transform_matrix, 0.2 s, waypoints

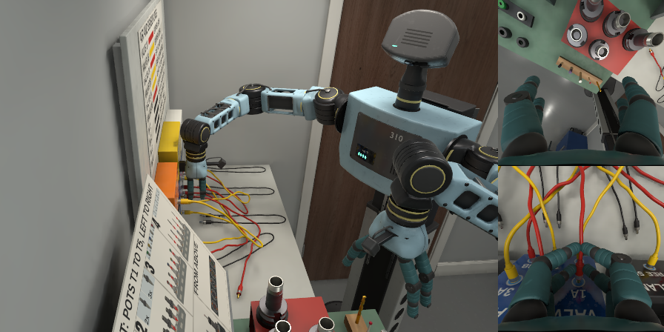R 470 -383 972, 0 0 -100, 45 89 0, 0, tips 19 -7 130, 19 7 130, -19 9 130, -19 -14 130. L 471 271 1175, 0 0 -100, 0 -100 0, 112, tips 19 66 131, 19 -66 131, -19 -66 131, -19 66 131. Base. Camera 952 484 1646, -54 -68 -49, -80 60 5
right matrix: -0.891 0.454 0.004 0.470 0.454 0.891 -0.003 -0.383 -0.005 -0.001 -1.000 0.972; gripper: 0.000; thumb: 0.019 -0.007 0.130; index: 0.019 0.007 0.130; middle: -0.019 0.009 0.130; ring: -0.019 -0.014 0.130
left matrix: 1.000 0.000 -0.001 0.471 0.000 -1.000 -0.001 0.271 -0.001 0.001 -1.000 1.175; gripper: 0.112; thumb: 0.019 0.066 0.131; index: 0.019 -0.066 0.131; middle: -0.019 -0.066 0.131; ring: -0.019 0.066 0.131
base: 0.000 0.000 0.000

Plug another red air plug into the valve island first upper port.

right matrix: -0.891 0.455 0.004 0.472 0.455 0.891 -0.003 -0.385 -0.005 -0.001 -1.000 0.972; thumb: 0.019 0.007 0.123; index: 0.019 -0.015 0.117; middle: -0.019 -0.013 0.118; ring: -0.019 0.008 0.119
left matrix: 1.000 0.000 -0.002 0.471 0.000 -1.000 0.000 0.270 -0.002 0.000 -1.000 1.175
